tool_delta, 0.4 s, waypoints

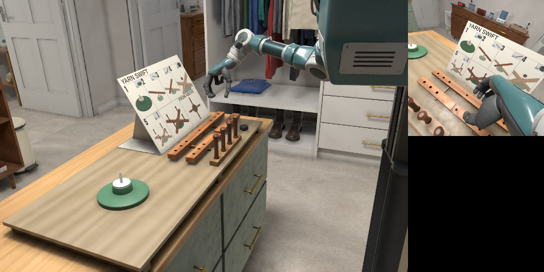R 35 411 1311, -5 95 -32, -98 3 21, 45, tips 22 15 125, 21 78 125, 4 73 125, -13 68 122, -21 38 54. Base. Camera 619, -2 40 91, 100 4 0

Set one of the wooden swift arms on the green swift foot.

R468500605501500499501t500500500i500500500m500500500r500500500l500500500 B500500500
